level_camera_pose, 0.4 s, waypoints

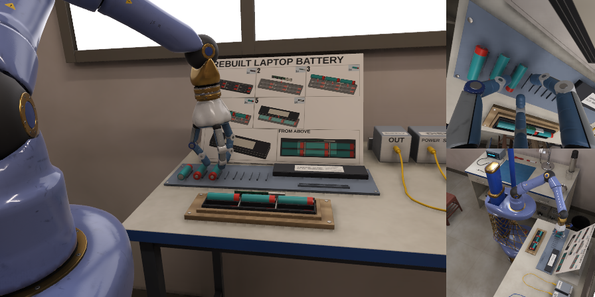R -28 275 762, 8 100 -1, 97 -8 -22, 38, tips 0 -27 147, 24 13 147, -23 13 147. Base. Camera 315, -2 31 95, 100 5 0
R493569441508600499597492478038t500500500i500500500m500500500 B500500500

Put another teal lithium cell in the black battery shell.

R493574440509600499597491478038
